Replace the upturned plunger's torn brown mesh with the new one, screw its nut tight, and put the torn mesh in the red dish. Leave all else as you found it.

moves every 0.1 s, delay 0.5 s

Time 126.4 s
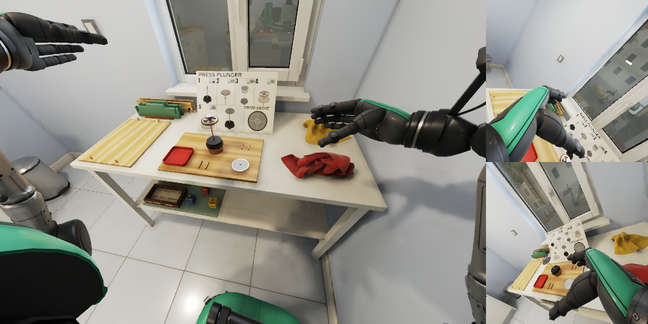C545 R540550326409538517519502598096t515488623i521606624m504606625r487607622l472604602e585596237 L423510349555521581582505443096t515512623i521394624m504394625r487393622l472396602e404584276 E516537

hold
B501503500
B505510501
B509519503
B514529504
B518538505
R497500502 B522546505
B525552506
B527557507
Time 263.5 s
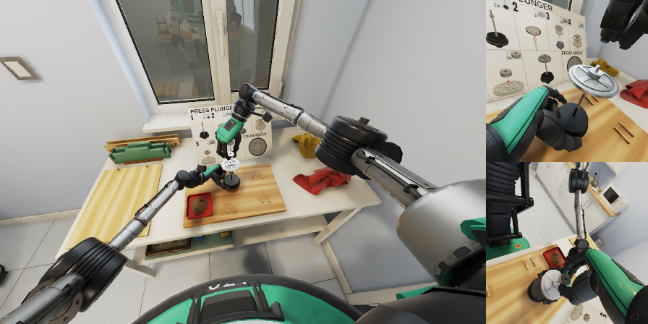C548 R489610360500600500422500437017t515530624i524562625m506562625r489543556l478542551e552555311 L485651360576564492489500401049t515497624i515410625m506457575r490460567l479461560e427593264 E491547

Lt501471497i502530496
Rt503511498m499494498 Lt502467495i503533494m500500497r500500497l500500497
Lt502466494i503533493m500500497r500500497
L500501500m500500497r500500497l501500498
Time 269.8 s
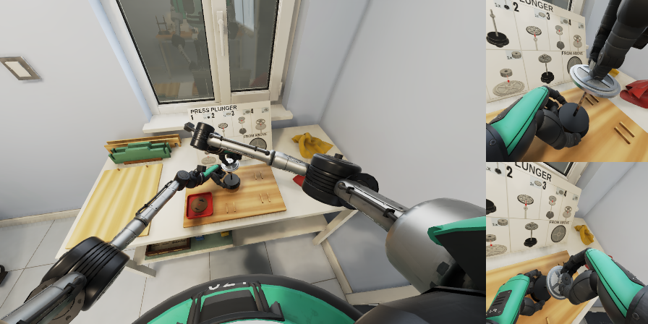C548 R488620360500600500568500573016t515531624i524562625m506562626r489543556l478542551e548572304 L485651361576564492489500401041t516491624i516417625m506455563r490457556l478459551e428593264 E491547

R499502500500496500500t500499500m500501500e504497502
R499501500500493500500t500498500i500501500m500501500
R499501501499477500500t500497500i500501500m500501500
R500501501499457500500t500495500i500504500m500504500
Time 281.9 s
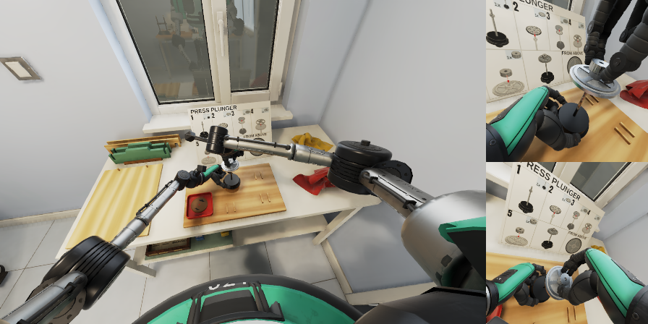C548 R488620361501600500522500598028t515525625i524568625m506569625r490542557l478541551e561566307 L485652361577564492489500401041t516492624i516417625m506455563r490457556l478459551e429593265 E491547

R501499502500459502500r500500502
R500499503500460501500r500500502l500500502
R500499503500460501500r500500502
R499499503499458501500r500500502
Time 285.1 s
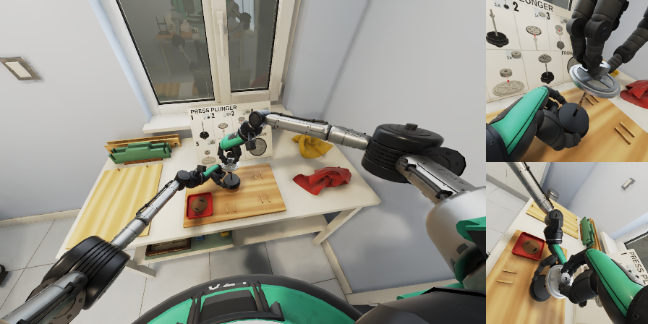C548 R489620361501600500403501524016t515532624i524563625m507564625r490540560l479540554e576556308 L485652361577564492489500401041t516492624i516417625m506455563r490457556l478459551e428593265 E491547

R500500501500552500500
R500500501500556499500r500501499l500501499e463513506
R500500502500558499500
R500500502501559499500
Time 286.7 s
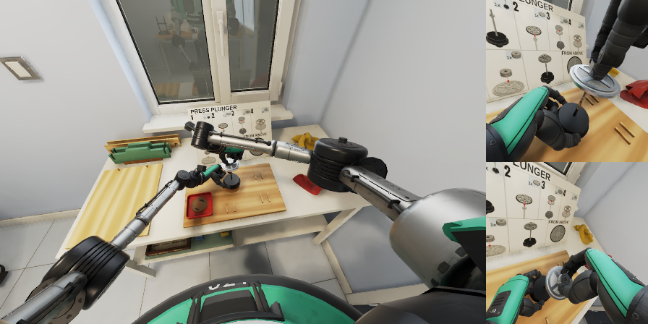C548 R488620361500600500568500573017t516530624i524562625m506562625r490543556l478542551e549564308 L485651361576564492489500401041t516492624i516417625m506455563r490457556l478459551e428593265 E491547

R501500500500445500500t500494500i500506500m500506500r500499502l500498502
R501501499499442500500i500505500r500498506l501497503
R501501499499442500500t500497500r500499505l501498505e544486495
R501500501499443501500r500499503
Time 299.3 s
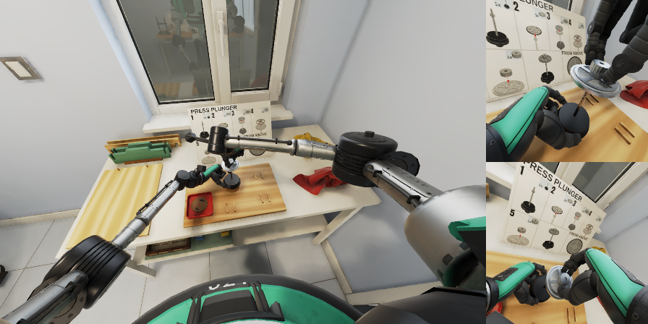C548 R488620361501600500519500598029t514525625i524568626m507569626r490541557l478541552e562562309 L485652361577564492489501401041t517492625i516417625m506455563r490457556l478459551e429593265 E491547

R501499504500461501500r500500502
R500500503500462502500l500500502
R500500503499463502500
R500500503499461501500
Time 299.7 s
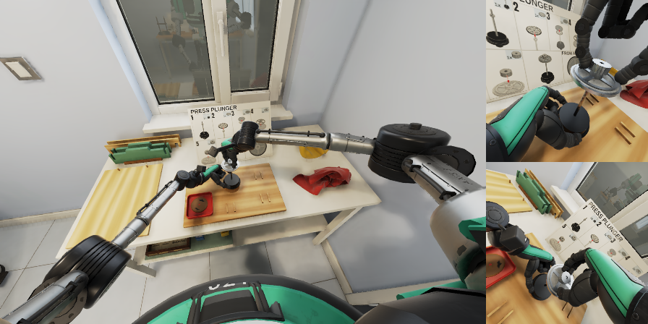C548 R489620360502600500442501582032t514523625i524570626m507571626r490540564l478540556e578556308 L485652361577564492489501401041t518492624i517417625m506455563r490457556l478459551e429593265 E491547

R500500503500457500500l501499501
R500501502500454500500
R499500502499455500500
R499500503499457500500
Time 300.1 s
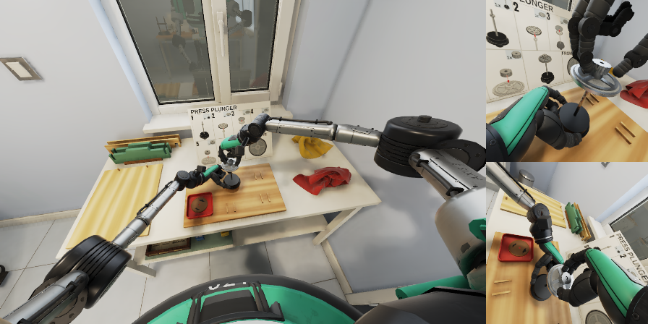C548 R489621361501600500407501537032t514523625i524570626m507571626r490540566l478540559e580552308 L485652361577564492489501401041t518492624i517417625m506455563r490457556l478459551e429593265 E491547

R499500503500462500500
R500500501500477500500
R501500501500491500500
Lt498466494
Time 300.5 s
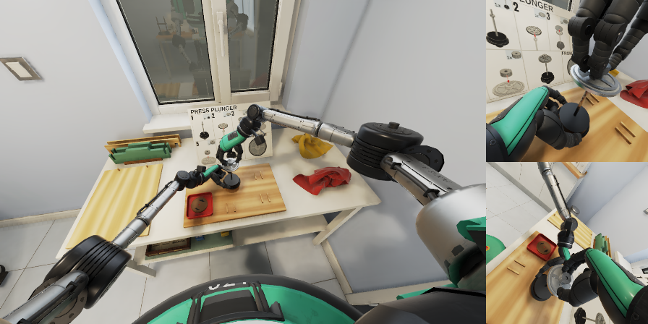C548 R489620361500600500403500476032t514523625i524570626m507571626r490540566l479539560e569557310 L485652361577564492489501401041t518492624i517417625m506455563r490457556l478459551e429593265 E491547

hold
Rt501504500i500496500m500495500
R500501502500501499500t501506500i500494500m500494500
R500500502500502499500m500494500
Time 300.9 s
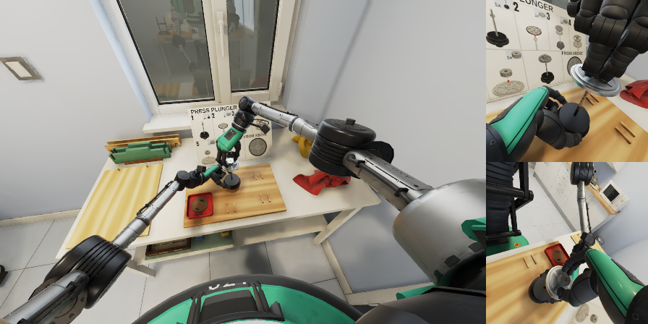C548 R489620361499600500422499438032t514523625i524570626m507571626r490540566l479539560e549556311 L485652361577564492489501401041t518492624i517417625m506455563r490457556l478459551e430593265 E491547

R500500501500503500500t500505500i500494500m500494500
R501501501500503500500t500505500i500494500m500493499
R501501502500502500500t500501500i500499500m500497499
R501501502500502500500t501512496i499495498m499494497r500500498l500501498
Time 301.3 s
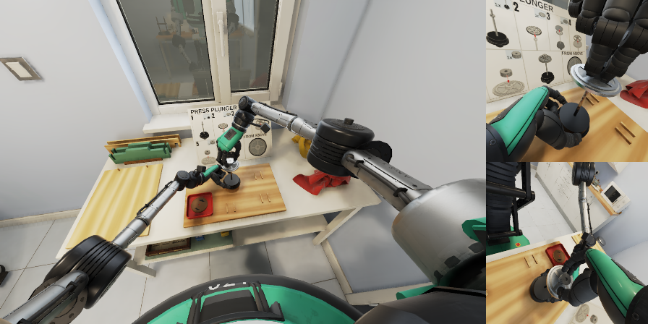C548 R489620361499600500422499437028t515525625i524568626m507568626r490540566l479539560e547555311 L485652361577564492489501401041t518492624i517417625m506455563r490457556l478459551e429593265 E491547

R501501502500503500500t502522492i498490496m499489495r500500497l500500497
R501501502500507500500t503528489i498486495m499485493r500500497l501500497e513499501
R501501502500523500500r500500497l501500497
R501501501500539500500i497485495m499484493r500500497
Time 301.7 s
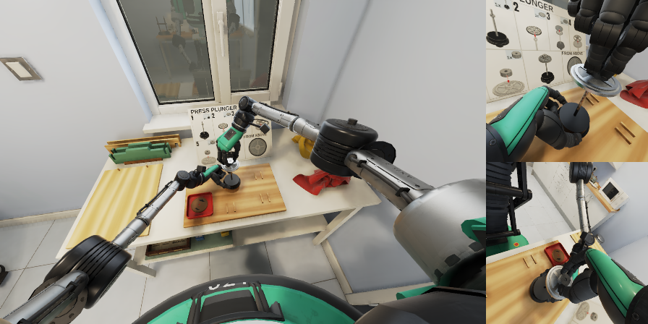C548 R488620361500600500420500440019t515529625i524562626m507563627r490540566l479539560e549556311 L485652361577564492489501401041t518492624i517417625m506455563r490457556l478459551e429593265 E491547

R502501500500545501500r500500497l500500498e556499493
R502501500500545501500r500500497l500500498
R501501501500544500500
R501501501500542500500m501485493r500501497l500501498
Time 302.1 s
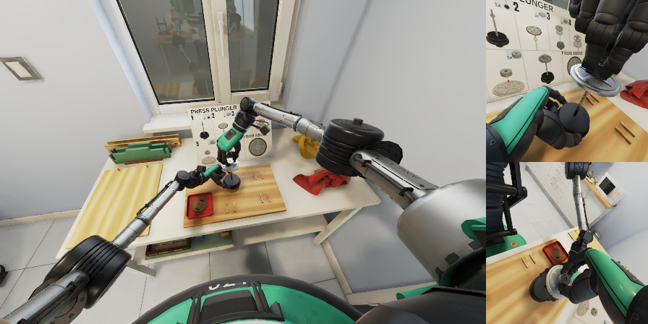C548 R489620361500600500415501448016t515532624i524562625m506563626r490540563l479539557e552556312 L485652361577564492489501401041t518492624i517417625m506455563r490457556l478459551e429593265 E491547

R501501500500539501500
R502501500500538501500
R501502500500539500500r499501499l500501499
R501501500500540499500 Lt500466494
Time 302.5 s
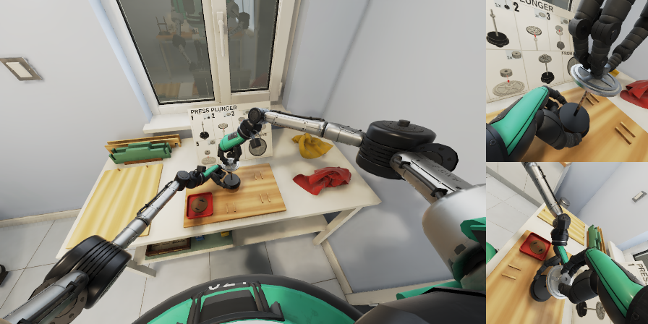C548 R489620361501600500400501509016t515532624i523562626m505563626r490540560l479539554e573555309 L485652361577564492489501401041t518492624i517417625m506455563r490457556l478459551e429593265 E491547

R501501501500543499500
R500501501500550500500r500501499l500501499
R501501501501552500500
R501501501501544499500e469510505
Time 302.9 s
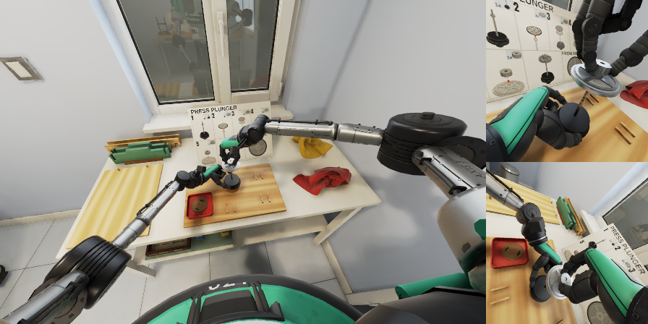C548 R489620361500600500421500561016t515532624i523562626m507563626r490541558l479540552e580550308 L485652361577564492489501401041t518492625i517417625m506455563r490457556l478459551e429593265 E491547

R501500501500535499500
R501500501500531499500
R501501501500529499500
R501501501500529499500
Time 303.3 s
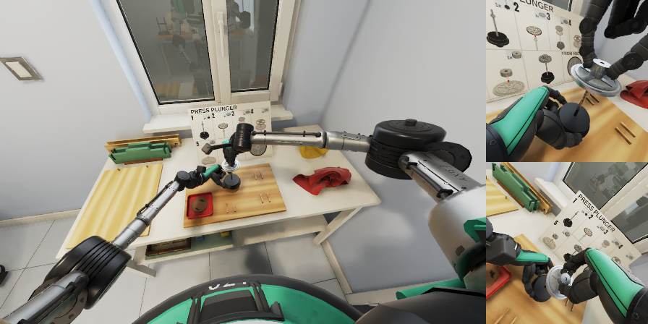C548 R488620361499600499475500597016t515532624i524562626m507563626r490542557l478542551e576554309 L485652361577564492489501401041t519492625i517417625m506455563r490457556l478459551e429593265 E491547

R501500501499529499500e470503501
R501500501499530499500t506527489r500501499
R501501501499526499500
R502500501500515499500
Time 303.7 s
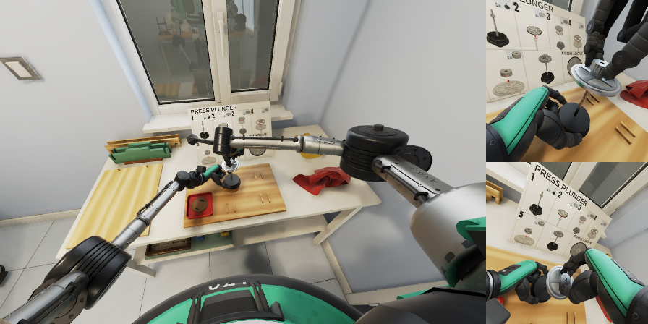C548 R488620361499600500525500597016t514532624i524562626m507563626r490542556l478542551e565558310 L485652361577564492489501401041t519492625i517417625m506455563r490457556l478459551e429593265 E491547

R502500500500506499500t509527490
hold
hold
R501500501500500500500
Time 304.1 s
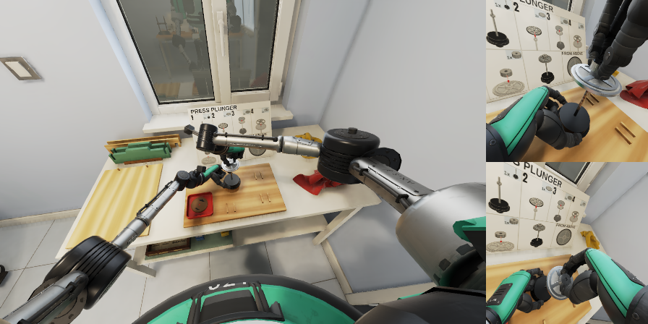C548 R488620361499600500562500579016t512532624i524561625m507564626r490542556l478542551e553560310 L485652361577564492489501401041t519492625i517417625m506455563r490457556l478459551e429593265 E491547

hold
hold
hold
Rt502520493i499491497m499487495
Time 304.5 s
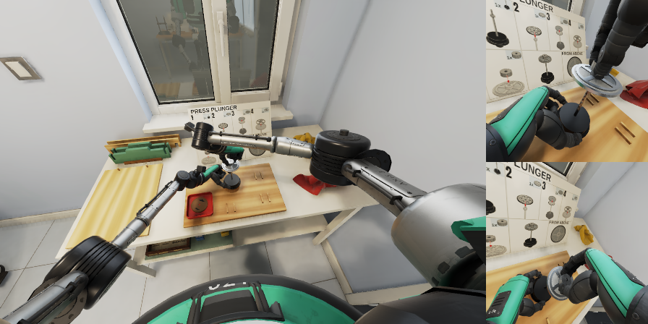C548 R488620361500600501568500573015t516532624i523560625m507564626r490543556l478542551e549561309 L485652361577564492489501401041t519492625i517417625m506455563r490457556l478459551e429593265 E491547

Rt500507498i500497499m499495498
Rt500499500i500501500m500501500
Rt500499500m500501500
Rt500499500i499502500m500502500
Rt500498500i499502500m500502500
Rt499495500i499505500m500505500r500499502l500499501
R500501501t498493499i500508499m500505499r500497503l500500503
Rt498495499i500506499m500503499r500498506l500499504
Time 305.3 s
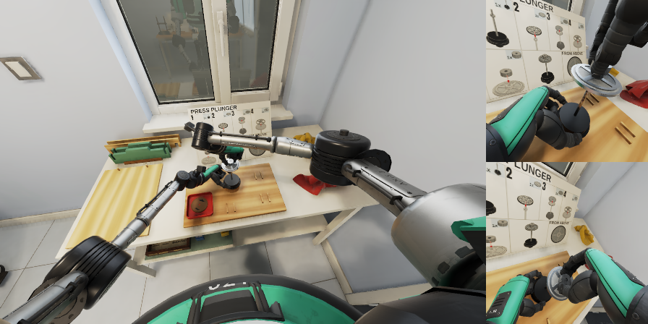C548 R488620361500600501568499573017t517530624i524561625m507565626r490543556l478542551e549561309 L485652361577564492489501401041t519492625i517417625m506455563r490457556l478459551e429593265 E491547

Rt498498500i500503500r500499504l501497504
Rm499500500l501498505
Rr500501504
Rt500501500r500500504
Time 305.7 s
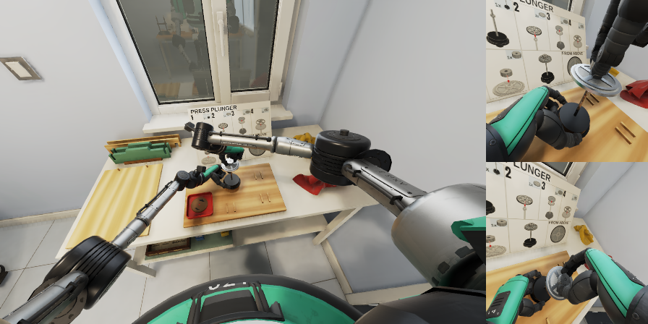C548 R488620361500600501568499573024t517527625i523565626m507568626r490542556l478542551e549561310 L485652361577564492489501401041t519492625i517417625m506455563r490457556l478459551e429593265 E491547

Rr500501503l500500502
Rr500500502
Rt500497500i500503500m500503500 Lt499474496i501525496
R501496501t500491500i500508500m500508500 L502506498t499491500i500508500
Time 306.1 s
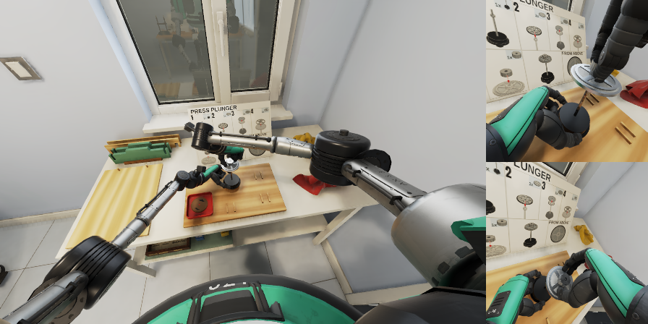C548 R488620361500600501568499573033t515522624i523571625m507571625r490540561l478539556e549561309 L485652361577564492489501401041t519492625i517417625m506455563r490457556l478459551e429593265 E491547

R502490501499500500500t500487500i500513500m500513500 L502504498t500501500i500499500
R502482501 L502501498t500501500i500499500
R503477500501499500500t500494500 L502499499t500502500i500498500
R507478498503495500500 L501498499t500502500i500498500
R512481496505491500500 Lt500505500i500494500m500501502r500501501l500501501
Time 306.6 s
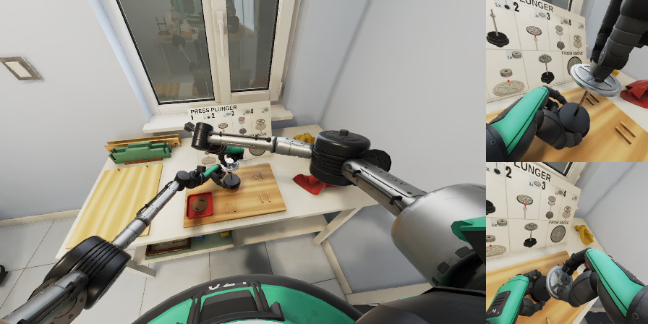C548 R488620361500600501568499573033t515523624i523571625m506571625r490541566l478539560e549561309 L485652361577564492489501401041t519492624i517417625m506455563r490457556l478459551e429593265 E491547

R518486494507488500500 L500498500t498509500i499488500m500501505r500500503
R520491492509485501500 L498496500t497513500i498485500m500500506r500501504l501502505
R521493492509484501500e543492496 L495494501t497509500m500500506r500503505l501501504
R521493492509484500500 L491493501i499496500m500500505r500502506
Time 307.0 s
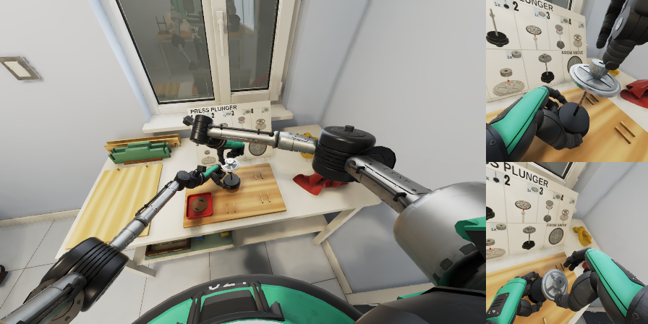C548 R489613360500600501568500574058t515510624i523584625m506584625r490540566l478539560e551558310 L485652360576564492489500401045t518494624i517415625m506455563r490457556l478459551e428593264 E491547

R521492492509484500500 L486488502m500501505l500500502
R521492492509485501500 L481483502r500499503
R522492492509485501500 L476480499502499501500r500500502l500500502
R522493492510484501500 L474478495504499502500
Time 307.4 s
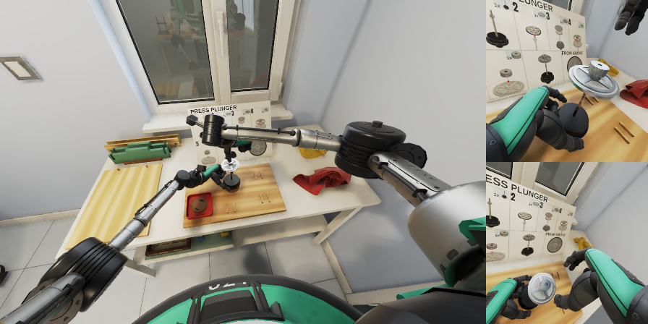C548 R495607359498599511554492584059t515510624i523584625m506584625r490540566l478539560e565556310 L485651360576564492489500401060t517504624i516402625m506456567r490457559l478460553e427593263 E491547

R521493492510484501500 L472477488508498505500l501500502
R521492492509484501500 L471475481511498507500
R521492493509484500500 L471475475513497508500
R522492493510485501500e536488469 L471474473514497509500l500500501
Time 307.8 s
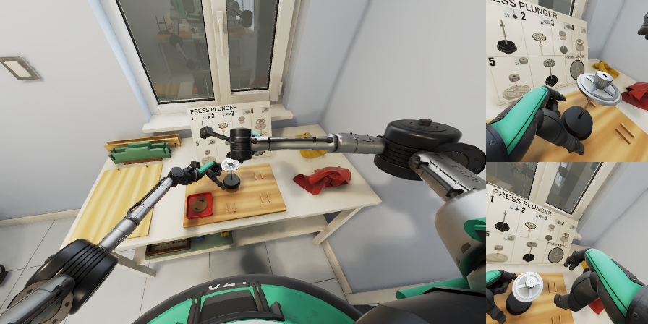C548 R504604356494597524534480592059t515510624i523584625m506584625r490540566l478539560e582553306 L479646361576564492489500401065t515508624i515399625m506456574r490459564l478461557e423592262 E491547

R522493493510485501500 L471475472515497509500e464485460
R522492493509484501500 L471475473515497509500
R521493493509485501500 L473476474514497509500
R519494494508486501500 L475478475513498508500
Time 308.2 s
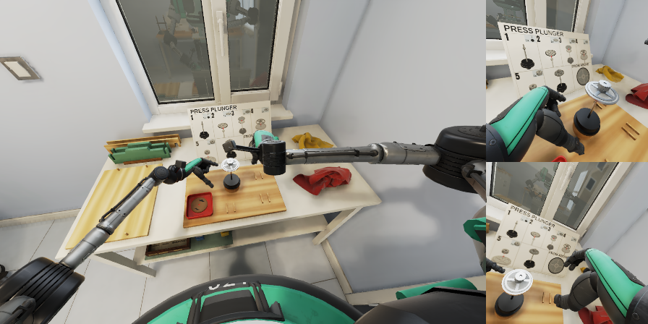C548 R513600353486593535512466593059t515510624i523584625m506584625r490540566l478539560e600550297 L468637357571570501492510401065t515508624i515400625m506456574r490460566l479461559e409591252 E491547

R514495496506489501500 L481483481510499506500
R510497498504493500500 L488489488507499504500
R505499499502497500500 L494495495
hold
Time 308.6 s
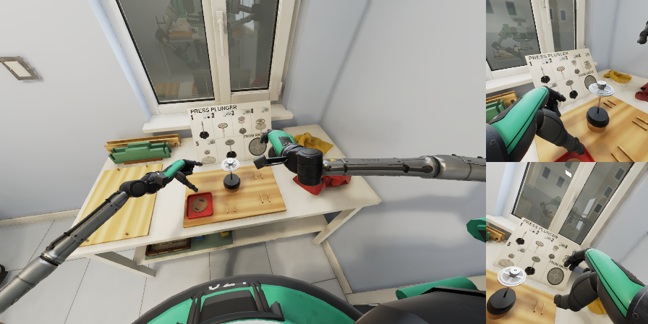C548 R522597351476587544491453588059t515510624i523584625m506584625r490540566l478539560e614545283 L455626346560577520494530405065t515508624i515400625m506456574r490460566l479461559e394585235 E491547

hold
hold
hold
R500499500
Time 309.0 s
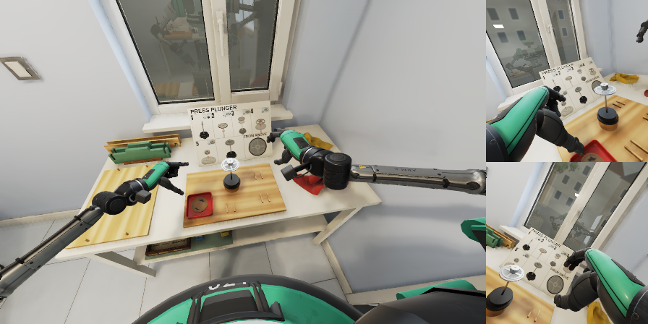C548 R528594349469582547478445581059t515510624i523584625m506584625r490540566l478539560e621542271 L446619339552579534493543410065t515508624i515400625m506456574r490460566l479461559e388579224 E491547

hold
hold
hold
hold
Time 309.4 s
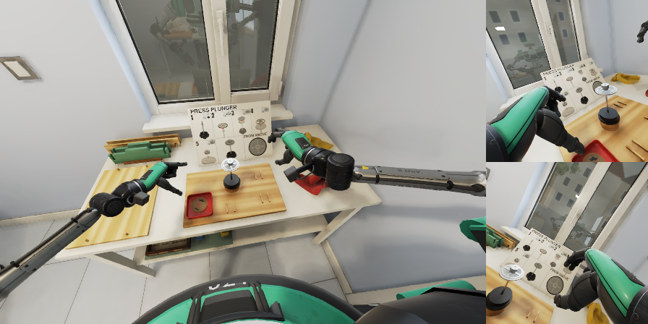C548 R528594349468582547477445580059t515510624i523584625m506584625r490540566l478539560e622542270 L446619338552579534493544410065t515508624i515400625m506456574r490460566l479461559e387579223 E491547

hold
hold
hold
hold
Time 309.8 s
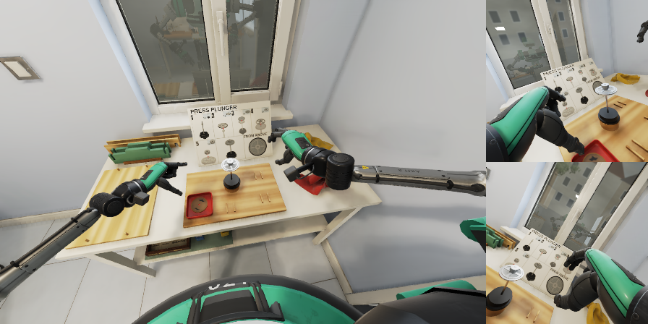C548 R528594349468582547477445580059t515510624i523584625m506584625r490540566l478539560e622542270 L446619338552579534493544410065t515508624i515400625m506456574r490460566l479461559e387579223 E491547

hold
hold
hold
hold
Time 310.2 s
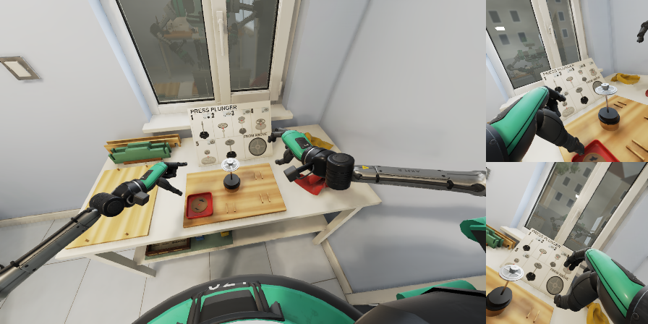C548 R528594349468582547477445580059t515510624i523584625m506584625r490540566l478539560e622542270 L446619338552579534493544410065t515508624i515400625m506456574r490460566l479461559e387579223 E491547

done
